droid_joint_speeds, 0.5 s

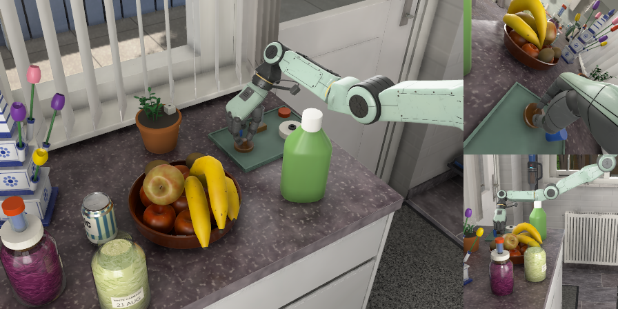R joints -9 56 35 37 -89 -87, 739 231 44, 0 0 -100, -10 100 0, 4, tips 19 39 148, 21 72 149, 8 52 82, -13 49 73. Torso joints 844. Base. Camera -345 861 993, 68 -37 -63, -46 -89 2

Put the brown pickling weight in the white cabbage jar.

[0.00, -0.02, 0.11, 0.00, -0.07, 0.06, 1.00, 0.000, 0.000, 0.000, 0.000, 0.000, 0.000, 0.000, 0.000, -0.007, 0.000, 0.002, -0.006, 0.000, 0.000, 0.000, 0.000]
